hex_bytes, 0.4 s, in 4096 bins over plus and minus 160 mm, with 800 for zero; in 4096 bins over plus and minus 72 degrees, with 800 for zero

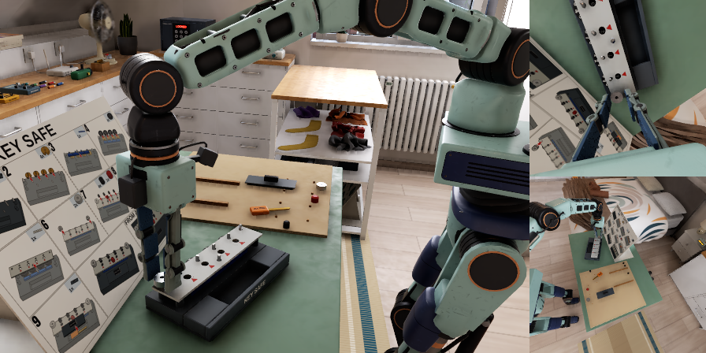R -136 398 548, 0 100 0, 81 0 -58, 33. Base. Camera 476, 2 40 92, 100 -5 0

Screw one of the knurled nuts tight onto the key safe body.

7FD7F27FB8018002BAC30800800800
